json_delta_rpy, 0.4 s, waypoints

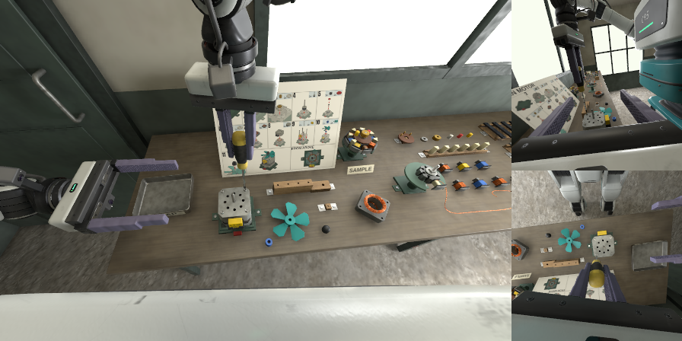R 405 26 1064, 0 0 -100, 17 98 0, 28. L 330 174 1038, 8 -100 -5, -100 -8 0, 112. Base. Head -1 54. Camera 143 -1 1355, 59 -1 -81, -2 -100 0

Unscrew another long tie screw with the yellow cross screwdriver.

{"right": {"position": {"x": 0.2, "y": 1.1, "z": -1.7}, "rotation": {"roll": 0.2, "pitch": -0.2, "yaw": -53.1}, "grip": 0.00}, "left": {"position": {"x": 0.2, "y": 0.0, "z": 0.1}, "rotation": {"roll": 0.0, "pitch": 0.0, "yaw": -0.1}}}
